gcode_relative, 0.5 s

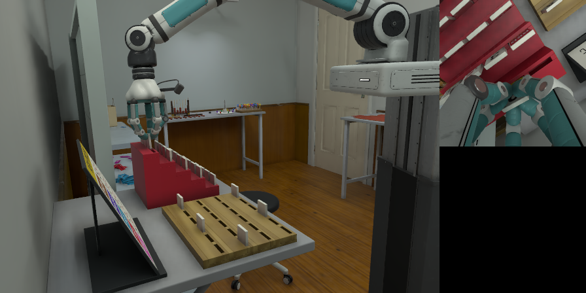R 741 70 169, -3 11 -99, 93 36 2, 12, tips 0 -13 145, 12 -6 145, 8 13 146, -8 13 146, -12 -6 146. Camera 596 968 324, -5 -98 -22, -100 6 -3

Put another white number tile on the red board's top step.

G91 G1 X-2.3 Y6.6 Z-8.3 A-5.5 B-2.3 C0.1 S0.0
